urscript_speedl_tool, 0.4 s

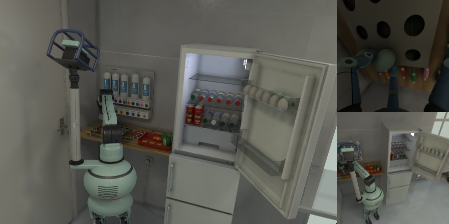R -528 878 2175, 5 94 33, -85 21 -48, 96, tips 0 -47 147, 97 56 127, -7 6 147. Base. Camera 925, 2 31 95, 100 -7 0

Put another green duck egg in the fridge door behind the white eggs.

speedl(in_tool([-0.016, -0.015, -0.063, 0.00, 0.00, 0.00]), a=5)
rq_move(109)
set_thumb([0.000, 0.000, 0.000])
set_index([0.000, 0.000, 0.000])
set_middle([0.000, 0.000, 0.000])
set_base([0.000, 0.000, 0.000])
